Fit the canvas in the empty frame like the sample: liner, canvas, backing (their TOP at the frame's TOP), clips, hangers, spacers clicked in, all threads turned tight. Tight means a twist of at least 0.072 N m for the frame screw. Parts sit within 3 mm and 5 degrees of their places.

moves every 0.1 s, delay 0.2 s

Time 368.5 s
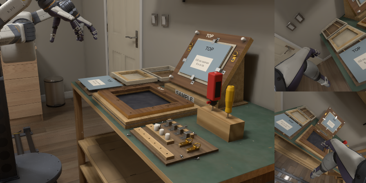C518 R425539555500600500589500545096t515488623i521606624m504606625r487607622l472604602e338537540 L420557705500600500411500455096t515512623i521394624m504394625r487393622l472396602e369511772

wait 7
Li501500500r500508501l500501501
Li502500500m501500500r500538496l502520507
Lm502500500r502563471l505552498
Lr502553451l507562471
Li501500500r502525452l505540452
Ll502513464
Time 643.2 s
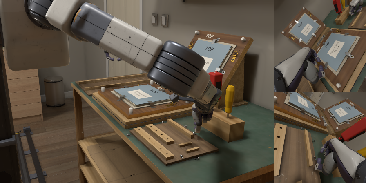C518 R555615495503599514516486598009t517529607i518564608m506544574r490540566l478539560e520535398 L473573598500600500400500498005t518467606i518439608m506457574r490460566l479461560e368519612

R501519500499500501500
R501519500
R501513500
R500507500
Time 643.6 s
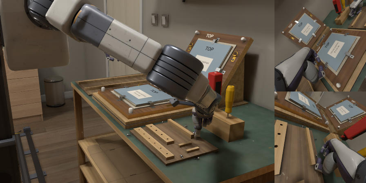C518 R556620495502599513516487598009t517529607i518564608m506544574r490540566l478539560e520538399 L473573598500600500400500498005t518467606i518439608m506457574r490460566l479461560e368519612

hold
hold
Rt501504501i501495500
hold
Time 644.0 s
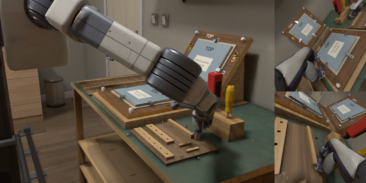C518 R556622495502599513516487598009t517530606i518564608m506544574r490540566l478539560e520539401 L473573598500600500400500498005t518467606i518439608m506457574r490460566l479461560e368519612

Ri500495500
Rt500502501i500495500
Ri501495500
Rt500502500i501494499
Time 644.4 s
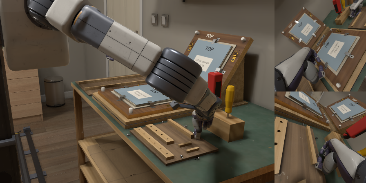C518 R556622495502599513516487598002t518534606i518559608m506544574r490540566l478539560e520539401 L473573598500600500400500498005t518467606i518439608m506457574r490460566l479461560e368519612

Rt500502500i501494499
Rt500503501
Rt500503501
Rt500498501i499500500
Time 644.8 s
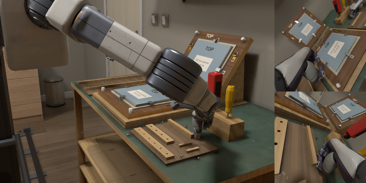C518 R556622495502599513516487598000t517536606i519552608m506544574r490540566l478539560e520540401 L473573598500600500400500498005t518467606i518439608m506457574r490460566l479461560e368519612

Rt500500499i500497498m500500499r500500499
R500502500t501502498i501496497m500500497r500500497l501500497
Ri501497498
Ri501496498m500500497r500500497
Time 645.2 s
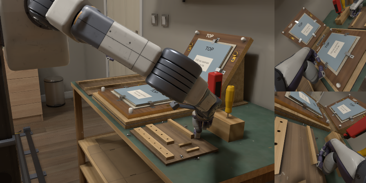C518 R556622495502599513516487598000t517537605i519552608m506544574r490540566l478539559e520540401 L473573598500600500400500498005t518467606i518439608m506457574r490460566l479461560e368519612

Rm500500497r500500497l501500497
Rm500500497
Rm500500497r500500497
Rm500500497r500501497l500501498
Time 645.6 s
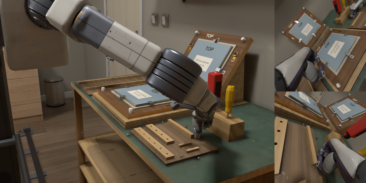C518 R556622495502599513516487598000t518537605i520551607m506544570r490540562l479539556e520540401 L473573598500600500400500498005t518467606i518439608m506457574r490460566l479461560e368519612

hold
Rm500500497
Rm500501498r500501499l500501499
L502501499499499500500
R500498500 L509505492496496498500
R499492500r500501499 L519511483492493496500
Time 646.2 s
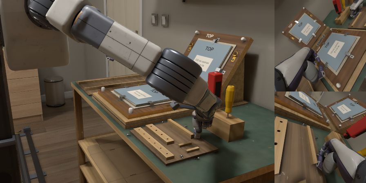C518 R556622495502599513516487598000t518537605i520551608m506544565r490541559l479540553e520540401 L473573598500600500400500498005t518467606i518439608m506457574r490460566l479461560e368519612

R499478502e505484495 L530518473488489493500
R499466504e507477493 L538522466484485491500
R497459508500501501500 L540525463483484490500
R492460513501502504500 L540525462484484489500
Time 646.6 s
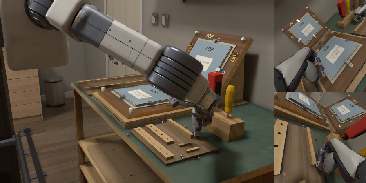C518 R555618495502599513516487598000t518537605i520551607m506545565r490542558l478541552e520537399 L481577591506599489401505488005t518467606i518439608m506457574r490460566l478461560e372532609

R483471529502505512500 L540526461485484487500
R474485544503508520500 L539525462485484486500
R469494555505510525500e511510536 L535523466487485488500
R468498557505511527500 L529519472490488490500
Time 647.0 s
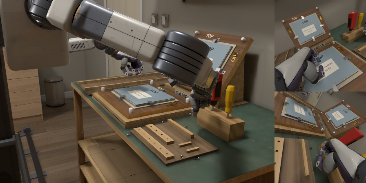C518 R551603501495599514520487597000t518537605i520551607m506545565r490542557l478541552e523530399 L498587575526592470408514464005t518467606i518439608m506457574r490460566l478461560e382559597

R466500558506512527500 L521514479493491492500
R465500557508512526500 L513510486495494494500
R464500557509512525500e495525536 L506505493
R465500555510512525500e492526535
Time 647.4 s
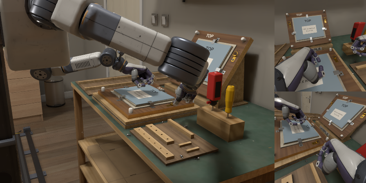C518 R537601525462589524539492592000t518537605i520551607m506545565r490542557l478541552e526536415 L512595562545581462419520445005t518467606i518439608m506457574r490460566l479461560e389577577

R470501549509510522500e489526531
R475501541508509518500e487525526
R481500530506507513500e488519519
R487500519505505509500e491513513
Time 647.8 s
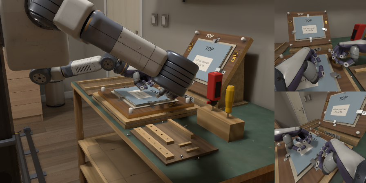C518 R521600549439567543555498583000t518537605i520551607m506545565r490542558l478541552e523547430 L514596561548579462421521443005t518467606i518439608m506457574r490460566l479461560e389579573

R494500509e495507506 L500500500500499500500
R498501503
hold
hold
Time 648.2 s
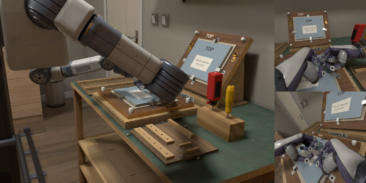C518 R515600558434554551562501579000t518537605i520551607m506545565r490542557l478541552e519553436 L514596561548579462421521443005t518467606i518439608m506457574r490460566l479461560e389579573

hold
L501500497
L503501494500501500500
L504502494
L503502496
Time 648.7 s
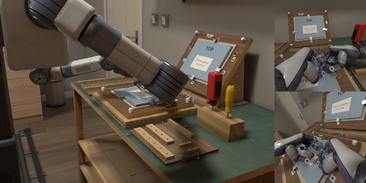C518 R515600558434555551562500579000t518537605i520551607m506545565r490542557l478541552e519553436 L514596560549579462421521442005t518467606i518439608m506457574r490460566l479461560e389579572

L501502498
L500501499
hold
Lt500495500i501505500
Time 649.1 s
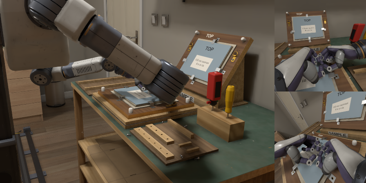C518 R515600558434555551562500579000t518537605i520551607m506545565r490542557l478541552e519553436 L515597558548579462421521443005t518467606i518439608m506457574r490460566l479461560e391580571

hold
Li501505500
Lt500503500i500505500
Li500505500
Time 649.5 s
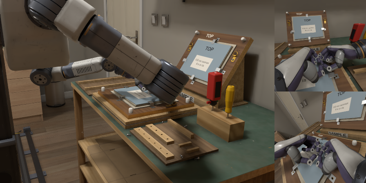C518 R515600558434555551562500579000t518537605i520551607m506545565r490542557l478541552e519553436 L515597558548579462421521443000t518464606i519442608m506457574r490460566l479461560e391580571

Lt500501499i500500499
Lm500500498r500500499l500500499
Lt500498500i500500499r500500498l500500498
Li500501500m500500498
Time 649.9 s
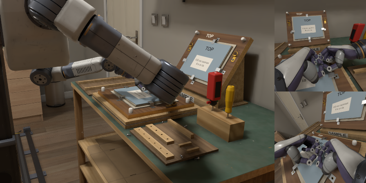C518 R515600558434555551562500579000t518536606i520551607m506545565r490542557l478541552e519553436 L515597558548579462421521443000t518467606i519446608m507457574r490460566l479461560e391580571

hold
Lm500500499
Lr500499499
hold
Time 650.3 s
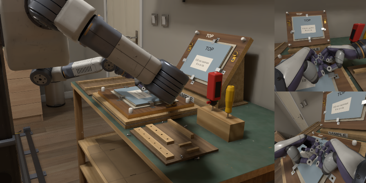C518 R515600558434555551562500579000t518536606i520551607m506545565r490542557l478541552e519553436 L515597558548579462421521443000t518465606i519446607m507457572r490460564l478460558e391580571

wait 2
Lr500501501
Lt500502500i500498500
Lt500504501i500496500
hold
Lt500501500i499496500m500500501l500500501
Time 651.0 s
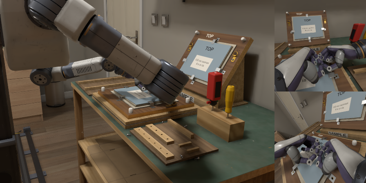C518 R515600558434555551562500579000t518536606i520551607m506545565r490542557l478541552e519553436 L515597558548579462421521443000t518466606i519445607m507457572r490460564l478460558e391580571

Lt500498499m500500502r500500501
L499499501
L499498501t500495500i500504501m500500502r500500502l501500501
Lt500495500
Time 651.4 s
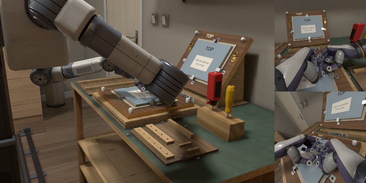C518 R515600558434555551562500579000t518536606i520551607m506545565r490542557l478541552e519553436 L515597558548579462421521443004t518467606i518440607m507457573r490460565l478461558e391580571

Li501505500
Lt500502500i501505500
Lt500502499i500501499
Lt500501499m500500499r500500498l500500499
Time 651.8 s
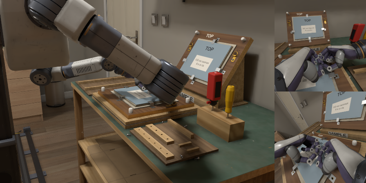C518 R515600558434555551562500579000t518536606i520551607m506545565r490542557l478541552e519553436 L515597559548579462421521443000t517464607i519444608m507457574r490460566l479461559e390580571

Lt500498499i500501499m500500498
Lr500499498l500500498
Lm500500498
Lt500499500
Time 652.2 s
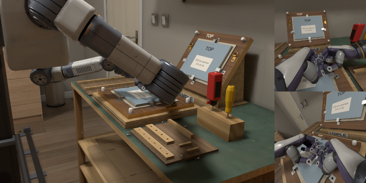C518 R515600558434555551562500579000t518536606i520551607m506545565r490542557l478541552e519553436 L515597559548579462421521443000t517465606i519446607m507457573r490460565l479461558e390580571

Rt500504499i500497499 Lr500500499
hold
hold
hold
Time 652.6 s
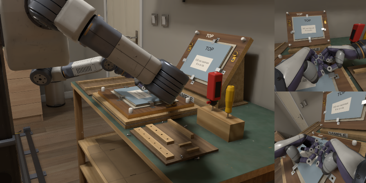C518 R515600558434555551562500579000t518537606i519551608m506545565r490542557l478541552e519553436 L515597559548579462421521443000t517464606i519447607m507457572r490459564l479461557e390580571

Rt500502499i500498499
Rt500500499i500499500
Rt500498500i500502500
Rt500495500i499504500 Lt500499500
Rt500492501i499511500m500500502r500500502l500500502
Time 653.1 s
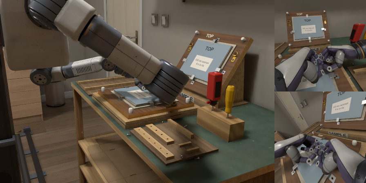C518 R515600558434555551562500579000t518537606i519551608m506545565r490542557l478541552e519553436 L515597559548579462421521443000t517464606i519447607m507457572r490459563l479461557e390580571

Rt500497500m500499505r500498503l500500503
Rm500500504r500499506l500499503 Lt500496501i500502501m499500503r500500503l500500502
Rt500502500m500500506l500500503 Lt500495501
R501500499m500499505r500500504l500500502 Li500502500
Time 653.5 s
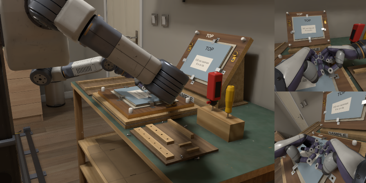C518 R515600558434555551562500579006t518530607i518560608m506544567r490541559l478541554e519553436 L515597559548579462421521443000t518463606i519447607m507457572r490459563l479461557e390580571

R503501498m500499504l500500502 Lt500499499
R503501497m500500502r500500502 Lt500499498i500503498m500500499r500500499l500500499
R502501499 Lm500500498r500500498
Rl500500501
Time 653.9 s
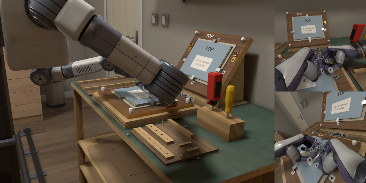C518 R515600558434555551562500579005t518532607i518562608m506543573r490540565l478541557e519553436 L515597559548579462421521443000t517460607i519448609m506457574r490460566l479461559e390580571

Li500502499m500499499r500500498l501500499
R500500500l501499502 Lm500499499
hold
Rt500499500 L499500501
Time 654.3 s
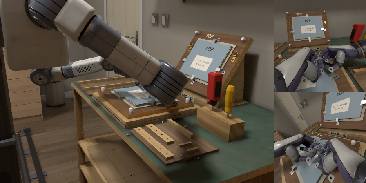C518 R516600558434555551562500579005t518532607i518562608m506544574r490541566l478540559e519553435 L515597559548579462421521443000t517460606i519449608m506456572r490460564l479461558e390580571

L496498508t501501500i500498500m500500501r500500501
L492496516t500505500i499493500m500500502r500500502l500500502
L488494524t500507500i499491500
R499500501499500499500 L486494528i499492500m500500502r500500502
R499499502495500494500 L487494527
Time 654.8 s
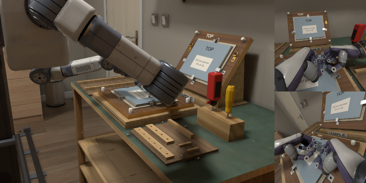C518 R516600558434555551562500579006t518531607i518562608m506544574r490540566l479539560e519553435 L513596562548579462421521443000t518462606i519446608m506456572r491460564l479461558e389578574

R499499502492500490500 L490495523
R499499501491500488500e524453515 L493497514
R498499500491499488500e515468513 L496499508
R498498501491500489500 L498499504
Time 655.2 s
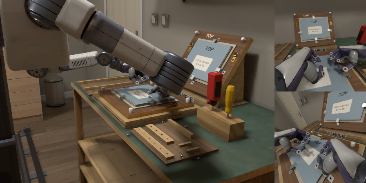C518 R516600558438563548562500579006t518531607i518562608m506544574r490540566l479539560e524545438 L508593572548579462421521443005t517467606i518438608m506456574r491460566l479461559e383572582

R498499501490500489500e497507503 L498499504
R498499502487500484500
R497500503484500479500 L499500501
R497500505482501477500
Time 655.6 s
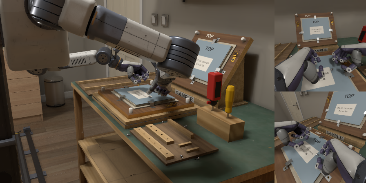C518 R515600558450578538561501579006t518531607i518562608m506544574r490540566l479539560e527538441 L506593575548579462421521443005t517467606i518438608m506456574r491460566l479461559e381570584

R497499505482501476500
R496499504483500478500
R497500503486500482500e497487531
R498501502489500487500
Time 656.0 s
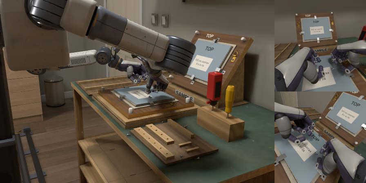C518 R515601559478596517562500578006t518531607i518562608m506544574r490540566l479539560e526537451 L506593575548579462421521443005t517467606i518438608m506456574r491460566l479461559e381570584

R499501501492500491500
R499501501496500495500
hold
hold
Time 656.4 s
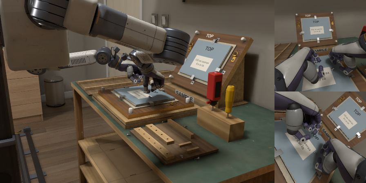C518 R515601559498600501562500578006t518531607i518562608m506544574r490540566l479539560e525533461 L506593575548579462421521443005t517467606i518438608m506456574r491460566l479461559e381570584

hold
hold
R501504502500498500500
R502509505500497500500
R502514509500496500500
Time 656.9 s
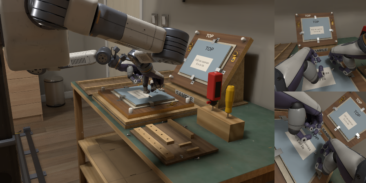C518 R515601559500600500562500578006t518531607i518562608m506544574r490540566l479539560e524533462 L506593575548579462421521443005t517467606i518438608m506456574r491460566l479461559e381570584

R503516510500496500500
R503514507500497500500
R501511503
R500506500
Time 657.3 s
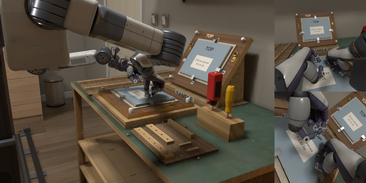C518 R516607563500600500558500582006t518531607i518562608m506544574r490540566l479539560e523535464 L506593575548579462421521443005t517467606i518438608m506456574r491460566l479461559e381570584

R500502500
hold
Rt500505500i500495500
hold
hold
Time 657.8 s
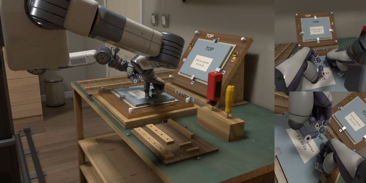C518 R516609563500600500557500582006t518531607i518562608m506544574r490540566l479539560e522537465 L506593575548579462421521443005t517467606i518438608m506456574r491460566l479461559e381570584

Rt500502500i501496501
Ri501496501
Rt500501500i501495500
Rt500498500i500497500
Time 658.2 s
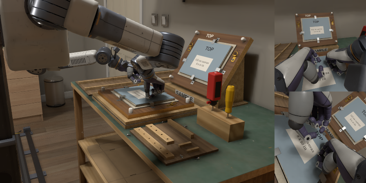C518 R516609563500600500557500582000t518536607i519557608m506544574r490540566l479539560e522537465 L506593575548579462421521443005t517467606i518438608m506456574r491460566l479461559e381570584

Rt500501499i500498499m500500499r500500499l500500499
Rt500504498i500497498m500500497r500500497l500500497
hold
Rm500500497r500500497l501500497
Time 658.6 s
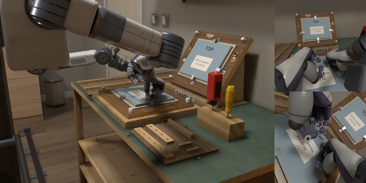C518 R516609563500600500557500582000t518536606i519553607m506544574r490540566l479539560e522537465 L506593575548579462421521443005t517467606i518438608m506456574r491460566l479461559e381570584

Rm500500497r500500497l501501498
Rm500500497l501501498
Rm500500497r500500497l500500498
Rm500500497l500500498
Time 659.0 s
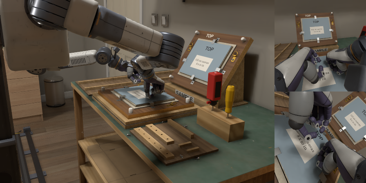C518 R516609563500600500557500582000t518538606i519552607m507544570r490540562l479540556e522537465 L506593575548579462421521443005t517467606i518438608m506456574r491460566l479461559e381570584

hold
Rm500501497r499501498l500501498
L501500498
R500498500 L506502490
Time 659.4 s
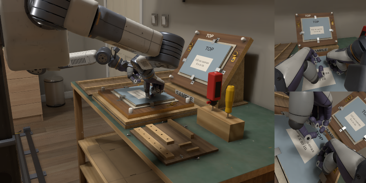C518 R516609563500600500557500582000t518538606i519552607m507544566r491540559l479540553e522537465 L506593575548579462421521443005t517467606i518438608m506456574r491460566l479461559e381570584

R500494499r500502499 L511504480
R501485498502500503500e506491494 L514506472
R501478496505500507500e510489487 L514507470
R501482495509501513500 L512505475
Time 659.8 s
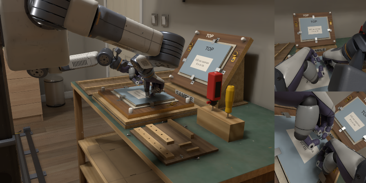C518 R516608563500600500557500582000t518538606i519552607m507545564r490542557l479541552e522536465 L509594570548579462421521443005t517467606i518438608m506456574r491460566l479461559e383573581

R501491494513501519500 L508503483
R501496494517501524500 L504502491
R501498493519502526500
R502500493519502525500e501510469 L500500500
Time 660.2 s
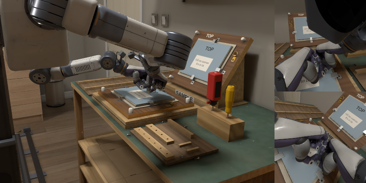C518 R516602561482598512558500582000t518538606i519552607m507545564r490543557l479541552e526535456 L513596561548579462421521443005t517467606i518438608m506456574r491460566l479461559e389579573

R502500493518501523500e500506476
R502500494516501521500e495514480 L500500500
R502501495515502520500e484532480
R501501496513502517500e478540483
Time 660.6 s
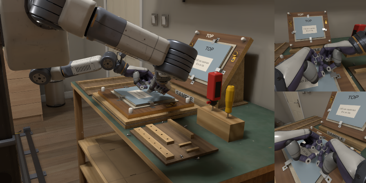C518 R515600559448576538559500581000t518538606i519552607m507545564r490543557l479541552e526540443 L514596560548579462421521443005t517467606i518438608m506456574r491460566l479461559e389579572

R500500496510501512500
R499499498506500507500
L500499501500500499500
hold
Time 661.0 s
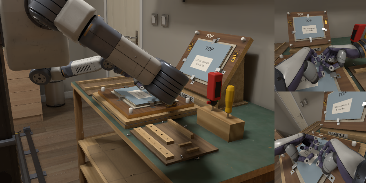C518 R515599558435556551561500579000t518538606i519552607m507545564r490543557l479541552e519553436 L514596560548579462421521443005t517467606i518438608m506456574r491460566l479461559e389579572

hold
hold
L500501499
L501502497499500498500
L502503496498500497500
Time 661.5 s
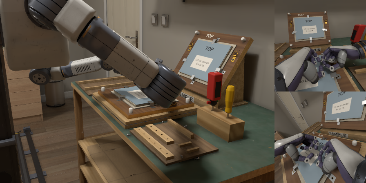C518 R515599558434554551561500579000t518538606i519552607m507545564r490543557l479541552e517555435 L514596560549578462421522443005t517467606i518438608m506456574r491460566l479461559e389579572

L503504496498500497500
L503503497
hold
L501501500
